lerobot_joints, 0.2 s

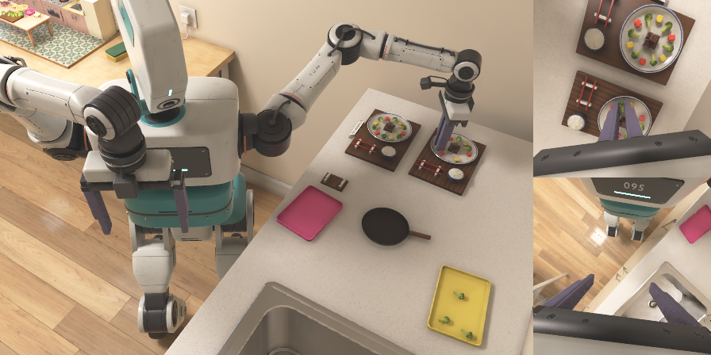R joints 151 3 -114 69 -28 99 -122, 372 5 278, 0 0 -100, 0 100 0, 128. L joints 68 146 -84 77 109 -88 18, -81 715 35, 0 0 -100, -100 8 0, 12. Torso joints 289. Base. Camera 929 210 991, -68 1 -73, 2 100 0
{"right_j1.pos": 151.1, "right_j2.pos": 2.9, "right_j3.pos": -114.3, "right_j4.pos": 69.4, "right_j5.pos": -27.7, "right_j6.pos": 99.1, "right_j7.pos": -122.3, "right_grip.pos": 100, "left_j1.pos": 67.6, "left_j2.pos": 145.9, "left_j3.pos": -83.7, "left_j4.pos": 77.5, "left_j5.pos": 109.4, "left_j6.pos": -88.0, "left_j7.pos": 17.9, "left_grip.pos": 10, "t1.pos": 288.8, "forward.pos": 0.0, "left.pos": 0.0, "turn_left.pos": 0.0}

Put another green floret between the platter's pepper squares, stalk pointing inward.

{"right_j1.pos": 151.1, "right_j2.pos": 2.9, "right_j3.pos": -114.3, "right_j4.pos": 69.4, "right_j5.pos": -27.7, "right_j6.pos": 99.1, "right_j7.pos": -122.3, "right_grip.pos": 100, "left_j1.pos": 67.6, "left_j2.pos": 145.9, "left_j3.pos": -83.7, "left_j4.pos": 77.5, "left_j5.pos": 109.4, "left_j6.pos": -88.0, "left_j7.pos": 17.9, "left_grip.pos": 21, "t1.pos": 288.8, "forward.pos": 0.0, "left.pos": 0.0, "turn_left.pos": 0.0}
